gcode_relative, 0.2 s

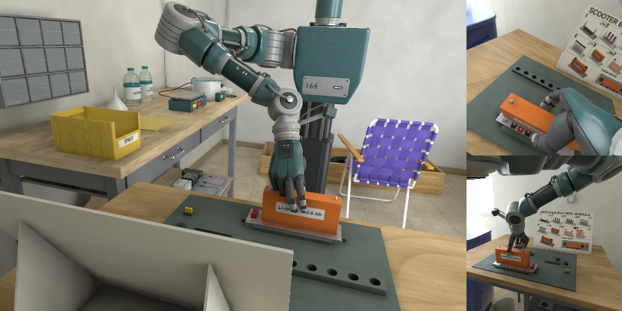R 432 1 907, -15 26 -95, 99 2 -15, 52, tips 15 13 124, 24 80 126, 6 80 126, -10 41 64, -22 39 58. Base. Camera 1102 28 1250, -90 -26 -35, -29 96 4

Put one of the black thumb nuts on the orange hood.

G91 G1 X0.4 Y-0.3 Z4.5 A0.0 B0.0 C0.0 S52.2
